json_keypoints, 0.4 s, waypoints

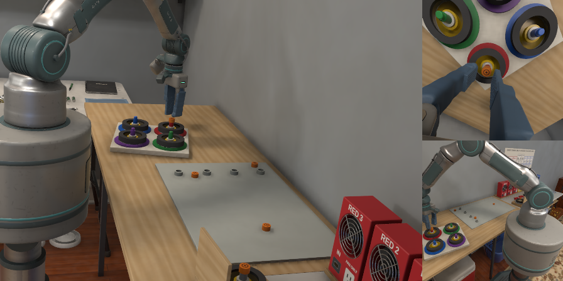R 491 468 97, 1 1 -100, -39 92 1, 31. Base. Camera 40 -1373 676, 30 89 -33, 95 -28 11
{"arm": {"points": [490.2, 466.6, 216.6, 501.0, 444.2, 96.5, 480.9, 491.0, 96.8]}, "base": [0.0, 0.0, 0.000]}

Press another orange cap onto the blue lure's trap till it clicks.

{"arm": {"points": [491.8, 415.0, 252.6, 501.0, 391.8, 132.5, 481.6, 438.9, 132.7]}}
